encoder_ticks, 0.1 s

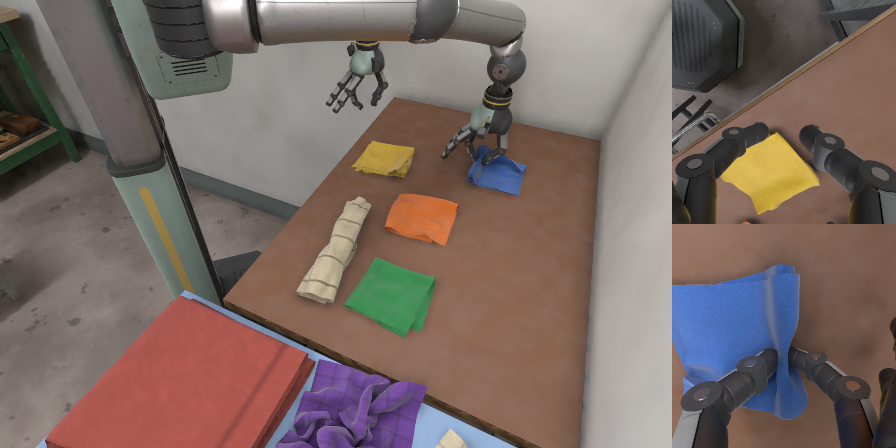R joints 90 15 -117 48 -70 17 -9, 678 -211 842, 0 -1 -100, -71 70 0, 1, tips 0 -12 145, 23 85 142, 0 7 147, -23 85 142. L joints 100 22 -110 107 -69 3 0, 475 59 898, 1 -5 -100, 100 10 0, 24, tips 0 22 145, 23 -103 129, 0 -20 147, -23 -103 129. Torso joints 736. Base. Camera 87 -892 1429, 21 68 -70, 95 -31 -2
3072,2217,719,2593,1257,2243,1946,1,0,-12,145,23,85,142,0,7,147,-23,85,142,3183,2296,796,3270,1267,2085,2052,24,0,22,145,23,-103,129,0,-20,147,-23,-103,129,736,0,0,2048

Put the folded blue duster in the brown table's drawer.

3077,2219,722,2596,1252,2245,1947,0,0,4,137,23,79,145,0,-18,134,-23,80,145,3182,2296,796,3270,1268,2085,2052,23,0,21,145,23,-103,129,0,-20,147,-23,-102,130,736,0,0,2048
